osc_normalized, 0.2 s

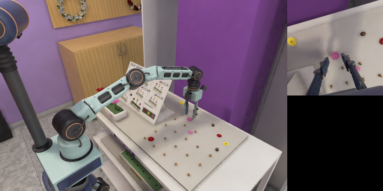R 705 -142 61, 0 0 -100, -4 -100 0, 50. Base. Camera -136 -698 819, 55 65 -53, 75 -66 -4

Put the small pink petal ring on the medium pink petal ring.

[0.000, 0.000, 0.000, 0.000, 0.000, 0.000, 0.27, 0.000, 0.000, 0.000]
